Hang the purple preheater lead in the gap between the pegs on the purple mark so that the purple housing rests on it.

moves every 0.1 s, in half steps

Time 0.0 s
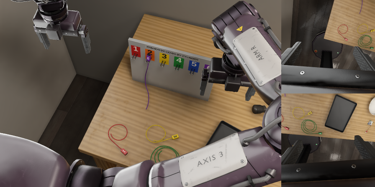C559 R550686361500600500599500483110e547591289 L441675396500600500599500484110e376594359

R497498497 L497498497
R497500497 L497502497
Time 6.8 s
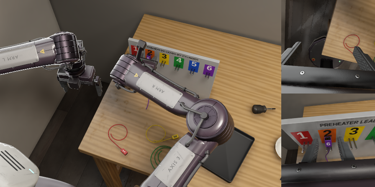C559 R498728428528557577594500465040e533663328 L441733395500600500599500484110e376653359

R501502502e499508506
hold
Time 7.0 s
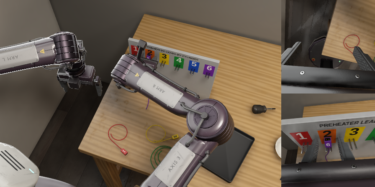C559 R498729428528557577594500465040e533664328 L441733395500600500599500484110e376653359

hold
R499498498500500500460
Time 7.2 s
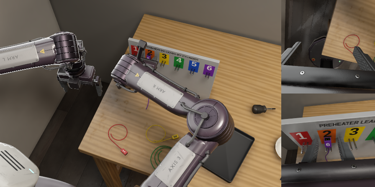C559 R498729428528557577594500465040e533664328 L441733395500600500599500484110e376653359

hold
hold
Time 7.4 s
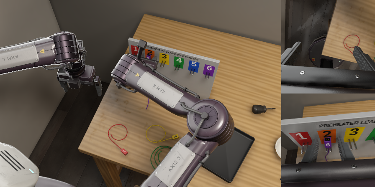C559 R498729428528557577594500465037e533664328 L441733395500600500599500484110e376653359

hold
hold
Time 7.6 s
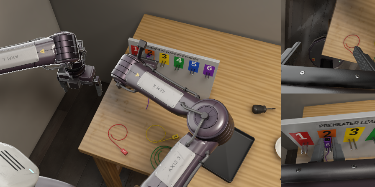C559 R498729428528557577594500465013e533664328 L441733395500600500599500484110e376653359

hold
hold
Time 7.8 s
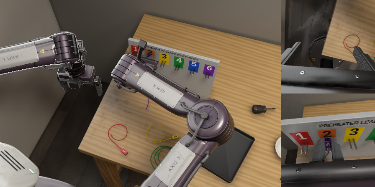C559 R499729428528557577594500465013e533664328 L441733395500600500599500484110e376653359

hold
hold
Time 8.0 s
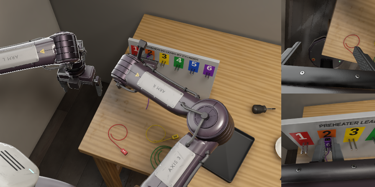C559 R499729428528557577594500465013e533664328 L441733395500600500599500484110e376653359

hold
hold
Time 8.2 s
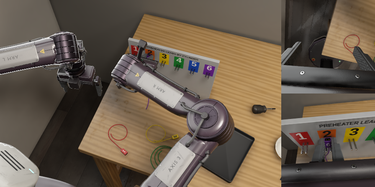C559 R499729428528557577594500465013e533664328 L441733395500600500599500484110e376653359

R497496497
R495496497
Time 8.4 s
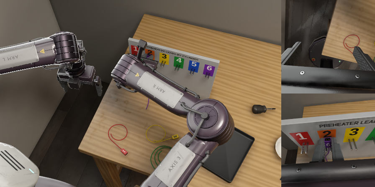C559 R498728428528557577594501465013e533664328 L441733395500600500599500484110e376653359

R495496497
hold
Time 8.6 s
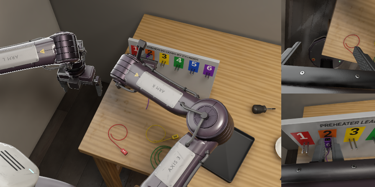C559 R498728428528557577594500465013e533664328 L441733395500600500599500484110e376653359

hold
hold
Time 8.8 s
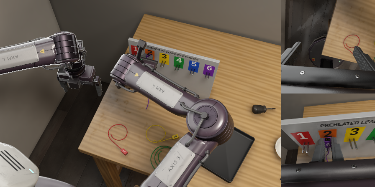C559 R498728428528557577594500465013e533664328 L441733395500600500599500484110e376653359

R498492494
R494484489
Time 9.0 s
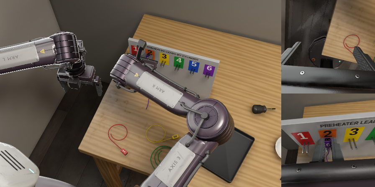C559 R498727428528557577594500465013e533663328 L441734396500600500599500484110e376653359

R490478475
R486474460
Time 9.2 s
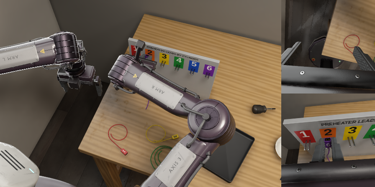C559 R497726426528557577594501466013e533662327 L441734396500600500599500484110e376653359

R489472452
R501470450
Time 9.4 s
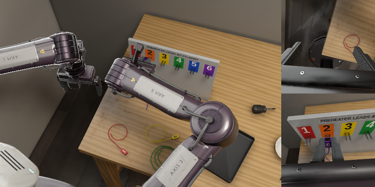C559 R496722419528557577594501466013e534660325 L441733395500600500599500484110e376653359

R530464458
R561462463e548508442
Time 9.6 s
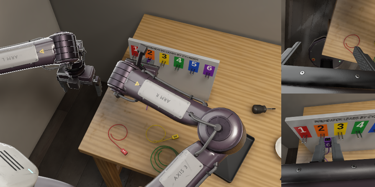C559 R499719416528557577594500465013e538659320 L441733395500600500599500484110e376653359

R577466465
R585474465e549508424
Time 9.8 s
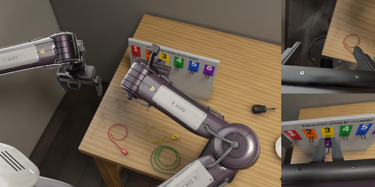C559 R508715412528557577594500465013e544661312 L441734395500600500599500484110e376653359

R587484465
R585494465
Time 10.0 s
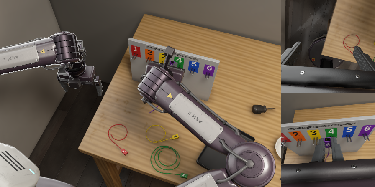C559 R520713408528557577594501465013e550662302 L441733395500600500599500484110e376653359

R585500465
R584504467
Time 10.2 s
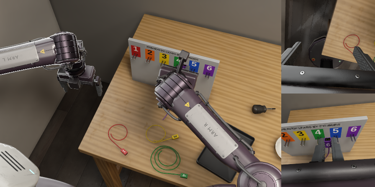C559 R528713405528557577594501466013e555668293 L441733395500600500599500484110e376653359

R575516475
R563530482
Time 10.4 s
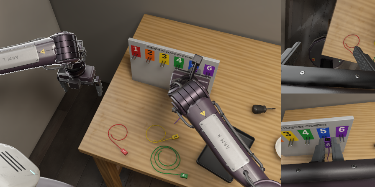C559 R538716402528557577594501466013e558673286 L441733395500600500599500484110e376653359

R551542490
R540544496
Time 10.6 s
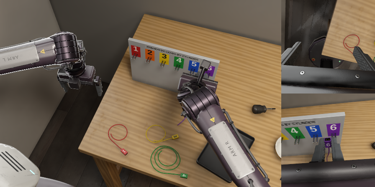C559 R544721401528558577594500465013e560678281 L441733395500600500599500484110e376653359

R526536500
R513524500
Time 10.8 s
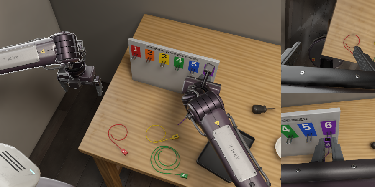C559 R547725402528557577594500465013e560681280 L441734395500600500599500484110e376653359

R504510499
hold
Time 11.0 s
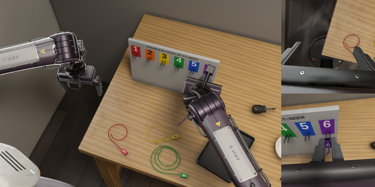C559 R547726402528557577594500465013e560681279 L441734395500600500599500484110e376653359

hold
R501498507
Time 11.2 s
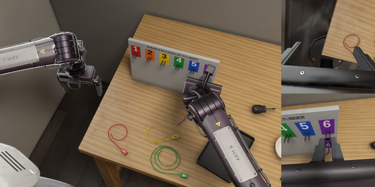C559 R547726402528557577594500465013e560681279 L441733395500600500599500484110e376653359

R505500516
R506502521
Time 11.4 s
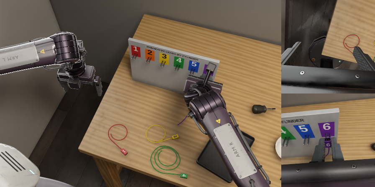C559 R548726403528557577594500465013e560680281 L441733395500600500599500484110e376653359

R505500522
R504500520
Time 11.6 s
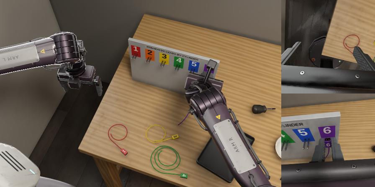C559 R549727407528557577594500465013e560679283 L441734396500600500599500484110e376653359

R505502516
R503504510e495486517
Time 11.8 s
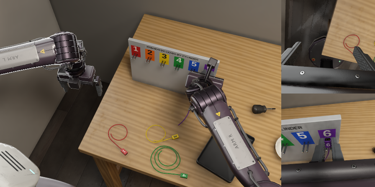C559 R550728409528557577594500465013e559678285 L441734395500600500599500484110e376653359

R500504503e496486511
R499500498e496488508
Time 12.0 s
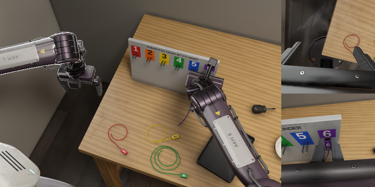C559 R550728409528557577594500465013e559676286 L441733395500600500599500484110e376653359

Re498494507
hold
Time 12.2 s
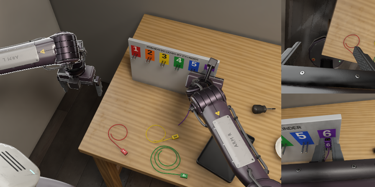C559 R550728409528557577594500465013e559676286 L441733395500600500599500484110e376653359

hold
R497498497500500497527
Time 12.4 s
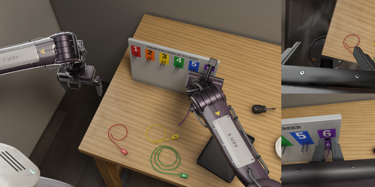C559 R550728409528557577594500465013e559676286 L441733395500600500599500484110e376653359

hold
R496498498500500500500
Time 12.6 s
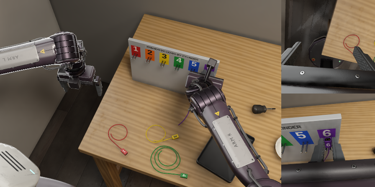C559 R550728409529557577594499465015e559676286 L441733395500600500599500484110e376653359

hold
hold
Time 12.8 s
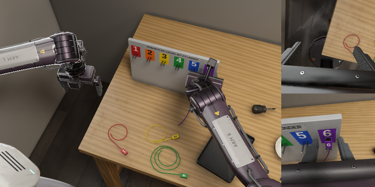C559 R550728409529557577594500465040e559676286 L441733395500600500599500484110e376653359

hold
R497496497
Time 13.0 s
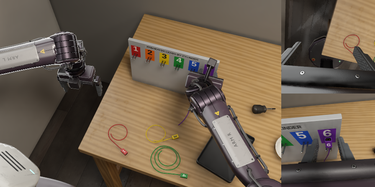C559 R550728409529557577594500465040e559676286 L441733395500600500599500484110e376653359

R495492491
R492486484
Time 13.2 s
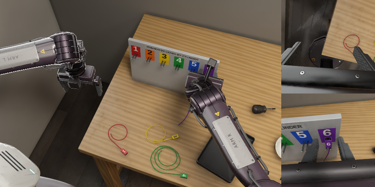C559 R550728408529557577594500465040e559676285 L441734396500600500599500484110e376653359

R487478472
R484470461
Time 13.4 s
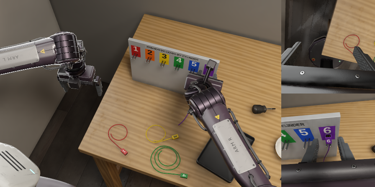C559 R549726406529557577594500465040e559677283 L441734395500600500599500484110e376653359

R481464454
R478460448
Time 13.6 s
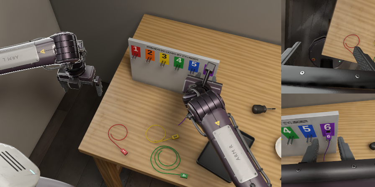C559 R546721399529557577594500465040e560679279 L441733395500600500599500484110e376653359

R478460448
R481464454
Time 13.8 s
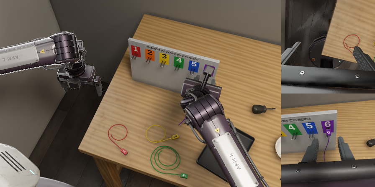C559 R544717394529557577594500465040e560682275 L441733395500600500599500484110e376653359

R485474466
R491484479
